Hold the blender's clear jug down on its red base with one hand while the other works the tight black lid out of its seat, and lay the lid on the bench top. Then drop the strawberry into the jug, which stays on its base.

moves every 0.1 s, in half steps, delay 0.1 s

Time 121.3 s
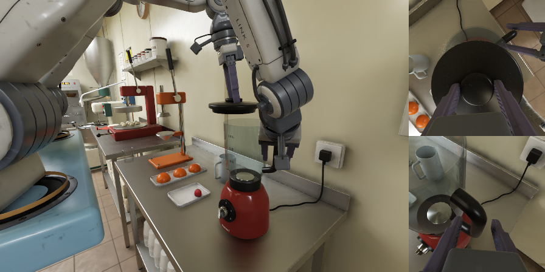C515 R549550366525571566593500464044e492445312 L520512384518598501508500400051e436442377

R475460441 L350528493501498502500
R470450423502498499500 L361554493
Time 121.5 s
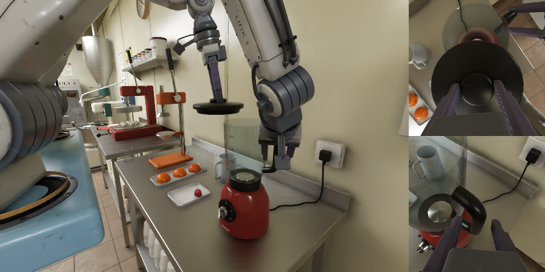C515 R548549364525571566593500464044e491444311 L508513384518598502509500400051e425435377

R467444414 L390590496499498503500
R466444412500500500500 L421618498
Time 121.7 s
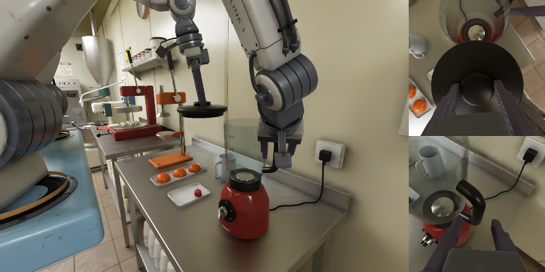C515 R546545358525571566593500464044e488441308 L497516383518598502509500400051e416431376

R470452423 L452640498
R477462440 L473650498
